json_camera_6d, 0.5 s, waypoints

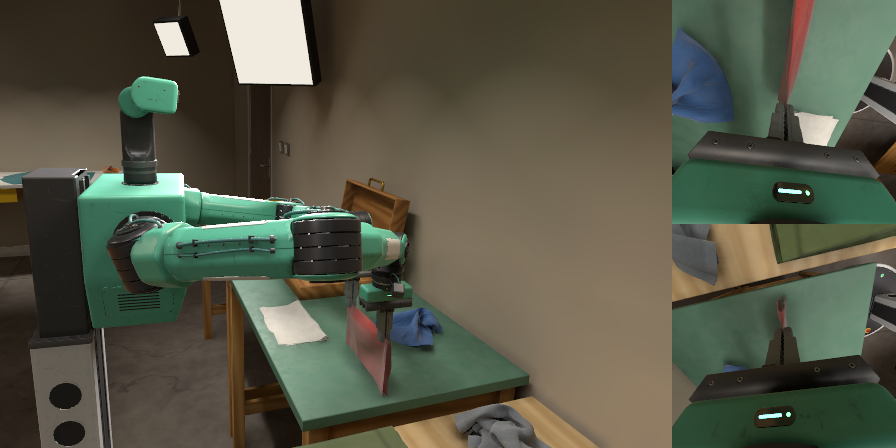R 108 254 1131, -3 97 23, -94 5 -33, 2. L 40 205 1315, -4 97 24, -94 5 -33, 2. Base. Camera 648, 3 -97 -24
{"right": {"position": [0.108, 0.254, 1.131], "rotation": [0.328, 0.227, -0.917, -0.944, 0.047, -0.326], "gripper": 0.002}, "left": {"position": [0.040, 0.205, 1.315], "rotation": [0.333, 0.234, -0.914, -0.942, 0.046, -0.332], "gripper": 0.002}, "base": [0.000, 0.000, 0.000]}

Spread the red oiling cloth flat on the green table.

{"right": {"position": [0.075, 0.276, 1.125], "rotation": [0.328, 0.230, -0.916, -0.944, 0.097, -0.314], "gripper": 0.004}, "left": {"position": [0.006, 0.227, 1.309], "rotation": [0.333, 0.232, -0.914, -0.943, 0.095, -0.320], "gripper": 0.005}, "base": [0.000, 0.000, 0.000]}
